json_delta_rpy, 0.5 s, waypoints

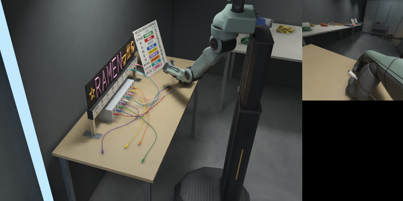R 273 -571 849, -6 -49 -87, -100 7 3, 10, tips 23 35 128, 24 78 130, 8 52 90, -14 48 80. Base. Camera 230 1709 2305, 11 -80 -59, -99 -14 0

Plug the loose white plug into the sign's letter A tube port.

{"arm": {"position": {"x": -1.0, "y": 0.7, "z": -2.2}, "rotation": {"roll": 0.2, "pitch": 0.2, "yaw": -0.1}, "grip": 0.02, "thumb": {"thumb_x": -0.7, "thumb_y": 4.3, "thumb_z": -0.2}, "index": {"index_x": 0.5, "index_y": -9.4, "index_z": 0.1}, "middle": {"middle_x": 0.0, "middle_y": 0.2, "middle_z": -0.6}, "ring": {"ring_x": 0.0, "ring_y": 0.0, "ring_z": 0.1}}}
